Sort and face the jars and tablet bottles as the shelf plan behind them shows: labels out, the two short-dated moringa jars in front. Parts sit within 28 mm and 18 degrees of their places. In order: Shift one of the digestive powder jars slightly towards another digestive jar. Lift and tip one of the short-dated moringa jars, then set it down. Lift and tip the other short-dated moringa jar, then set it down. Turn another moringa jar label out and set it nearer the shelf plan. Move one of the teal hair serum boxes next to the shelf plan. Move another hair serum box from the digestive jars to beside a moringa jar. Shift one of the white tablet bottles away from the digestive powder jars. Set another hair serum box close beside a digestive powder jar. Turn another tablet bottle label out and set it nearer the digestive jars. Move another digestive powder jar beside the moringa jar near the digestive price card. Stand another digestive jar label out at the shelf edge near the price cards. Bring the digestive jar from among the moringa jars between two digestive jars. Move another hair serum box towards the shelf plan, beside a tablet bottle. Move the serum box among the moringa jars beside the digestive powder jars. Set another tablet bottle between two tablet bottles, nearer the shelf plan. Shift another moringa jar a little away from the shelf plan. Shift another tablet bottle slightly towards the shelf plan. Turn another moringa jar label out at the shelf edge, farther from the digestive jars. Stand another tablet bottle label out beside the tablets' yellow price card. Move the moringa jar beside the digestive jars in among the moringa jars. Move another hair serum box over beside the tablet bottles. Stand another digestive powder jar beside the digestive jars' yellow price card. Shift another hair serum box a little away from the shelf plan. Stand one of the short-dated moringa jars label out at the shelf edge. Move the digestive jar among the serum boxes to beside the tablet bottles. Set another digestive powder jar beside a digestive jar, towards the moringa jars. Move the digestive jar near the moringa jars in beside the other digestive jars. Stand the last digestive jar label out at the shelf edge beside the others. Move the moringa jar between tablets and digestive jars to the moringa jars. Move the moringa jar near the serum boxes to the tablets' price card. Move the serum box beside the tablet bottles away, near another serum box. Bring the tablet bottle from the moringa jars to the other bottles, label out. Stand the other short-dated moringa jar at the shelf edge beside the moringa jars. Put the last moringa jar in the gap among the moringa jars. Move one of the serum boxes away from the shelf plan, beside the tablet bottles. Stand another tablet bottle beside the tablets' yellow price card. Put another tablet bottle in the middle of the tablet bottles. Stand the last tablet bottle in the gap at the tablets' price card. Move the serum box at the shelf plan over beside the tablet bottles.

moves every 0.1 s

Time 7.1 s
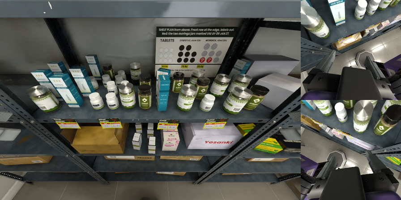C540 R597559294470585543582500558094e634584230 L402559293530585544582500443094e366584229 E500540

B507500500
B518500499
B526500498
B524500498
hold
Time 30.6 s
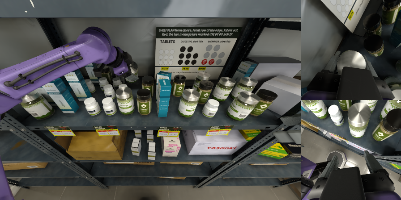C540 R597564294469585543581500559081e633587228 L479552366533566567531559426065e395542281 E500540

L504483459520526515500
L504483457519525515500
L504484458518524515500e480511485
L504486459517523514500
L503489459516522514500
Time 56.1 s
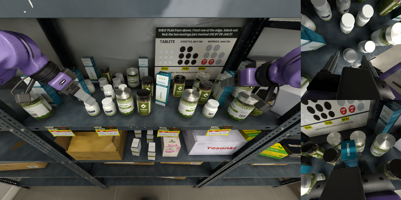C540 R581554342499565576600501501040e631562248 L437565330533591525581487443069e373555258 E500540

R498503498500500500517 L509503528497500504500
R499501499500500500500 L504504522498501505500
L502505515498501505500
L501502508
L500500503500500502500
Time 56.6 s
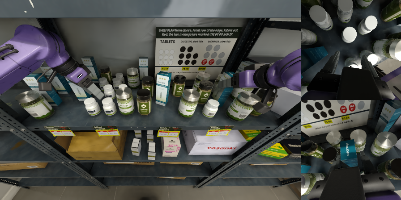C540 R580555342499564577600500501057e631563248 L440566339527594521581490442069e379551267 E500540

hold
hold
hold
hold
hold
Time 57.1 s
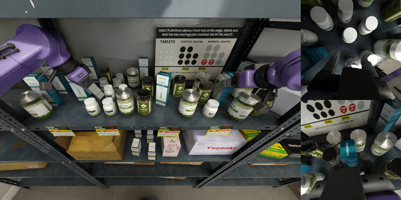C540 R580555342499564577600500501057e631563248 L440566339526594521581490442069e380550267 E500540

R500497495500498499500 L502502503499500502500
R500493488499496498500 L505505507497501505500
R503487476497491497500 L509511517493502511500
R508485466495488497500 L512516527490504515500
R516489455493484496500 L514517532488505517500
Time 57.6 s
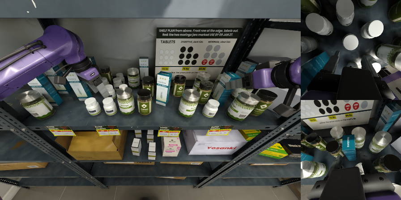C540 R582551333493567574599497512057e633564245 L443570346514598511580496440069e387546275 E500540

R522496448491482496500 L514516531489505515500
R524505446490481496500 L512512523491504511500
R522513447489481496500 L508508514494503507500
R519522447489481497500 L503504506
R517528448488481498500 L500502502500501502475
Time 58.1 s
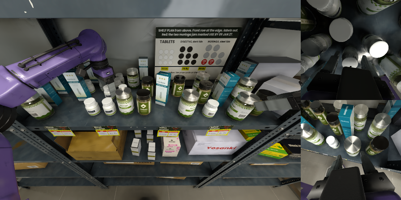C540 R592555309478578559591495541057e634577235 L447575354500600499577499436064e403541286 E500540

R515528454489482498500 Le500503502
R513525462490485498500
R510519473492489499500
R506513482494493499500 L500500501500500500495
R503507490
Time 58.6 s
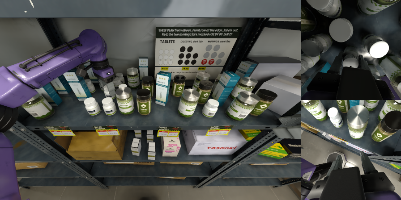C540 R597564295469584544582500557057e633587228 L447574354500600500577500436047e403542286 E500540

L499499500
L500494500
L500489500
L500486500
L500487499
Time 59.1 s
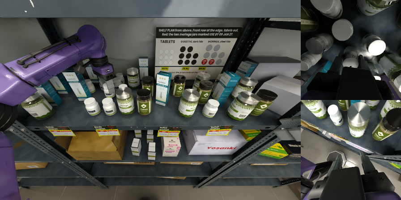C540 R597565294470585543582500558057e633587228 L447571354500600500577500436047e404540286 E500540

hold
L500496500
hold
hold
hold
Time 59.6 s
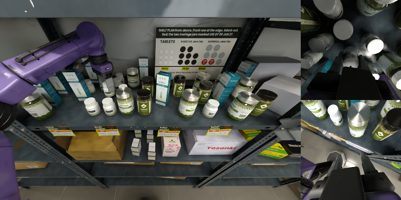C540 R597565294470585543582500558057e633587228 L447569354500600500577500436047e405539286 E500540

R495498503500499501500 L493500496500502500500
R489496506501498501500 L486501493500504500500
R477493512502496502500 L476504489500507500500
R464490518503495504500 L473507489500508499500e475511490
R451487525504493506500 L480512492e479513493
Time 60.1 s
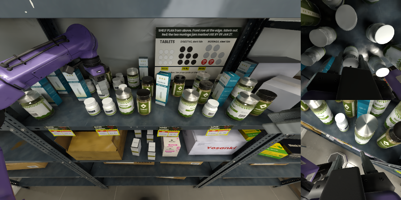C540 R588562299464583544579501562057e634584231 L439571351500600501571500430047e398542283 E500540

R443486531505491507500 L490515497
R439485535506490507500 L499512500
R438485538507490508500 L502505501500500501518
R437484539507490509500
R436483539508490510506
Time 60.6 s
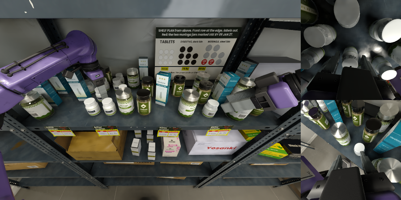C540 R560555315449574543568504573059e633568241 L438575350500600500571500429065e395544282 E500540

R439484536507490509500
R444486533507491508500e488472530
R450489530506492507500
R455492528506493506500
R460495526505494505500
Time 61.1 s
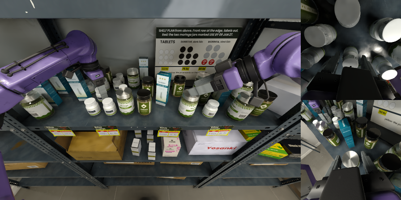C540 R537550329436565542557504582063e627554255 L438575350500600500571501429065e395544282 E500540

R464496523504495504500 L500500499
R472497518503496503500
R481498512
R491499506
hold
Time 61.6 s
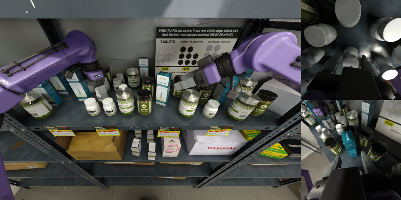C540 R527550336433562541554503584063e623549262 L438575350500600500571500429065e396544282 E500540

hold
hold
hold
R494499503501499501500 L500496501503500499500
R488499507501498501500 L501491502507499499500
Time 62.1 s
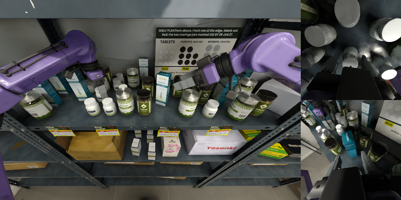C540 R526549336432561541553503585063e622549263 L438574350500600502571501429065e395544282 E500540

R476498514502496502500 L501484503514498499500
R466497520503495502500 L501480503520497499500
R461497522504494503500 L501480501523497499500e479508483
R462498521503495503500 L500483497523497498500
R471499515503496502500 L499487491519497495500
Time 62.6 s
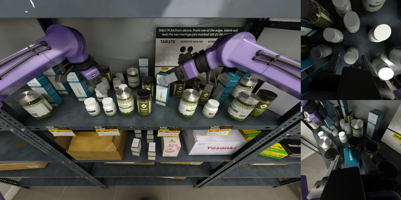C540 R511548345427557537546501589063e614544272 L439566351501595533574521436065e388546276 E500540

R481499510 L498488485516497491500
R491499505501499501500 L494487480514497487500
R497499501501499501475e498503505 L491484476513497484500
L487487476510498485500
L486491476506499489500
